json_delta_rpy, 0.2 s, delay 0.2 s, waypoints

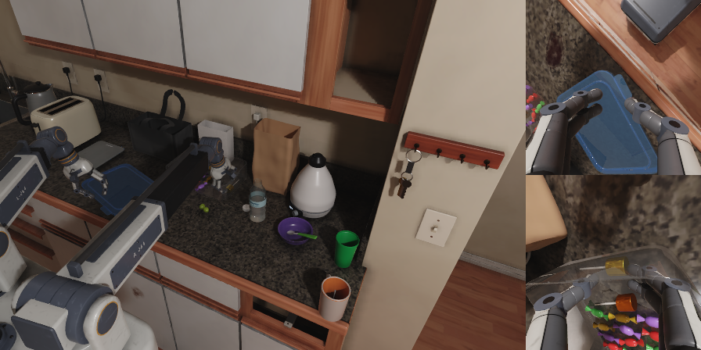R 822 -44 39, 38 -1 -93, -90 24 -37, 37, tips 0 -28 145, 12 26 146, -12 27 146. L 489 298 101, 19 -28 -94, -62 71 -33, 29, tips 0 24 145, 12 -23 147, -12 -23 147. Camera -141 -659 901, 73 35 -58, 44 -90 2

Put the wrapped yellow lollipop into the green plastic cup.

{"right": {"position": {"x": -1.6, "y": -1.6, "z": -11.6}, "rotation": {"roll": -0.2, "pitch": 0.3, "yaw": -0.1}, "thumb": {"thumb_x": 0.0, "thumb_y": 0.0, "thumb_z": -0.1}, "index": {"index_x": 0.0, "index_y": -0.8, "index_z": 0.2}, "middle": {"middle_x": 0.0, "middle_y": 0.2, "middle_z": -0.2}}, "left": {"position": {"x": -0.2, "y": -0.9, "z": 0.3}, "grip": 0.24, "thumb": {"thumb_x": 0.0, "thumb_y": 0.6, "thumb_z": -0.4}, "index": {"index_x": 0.0, "index_y": -0.3, "index_z": 0.1}, "middle": {"middle_x": 0.0, "middle_y": -0.5, "middle_z": -0.9}}}
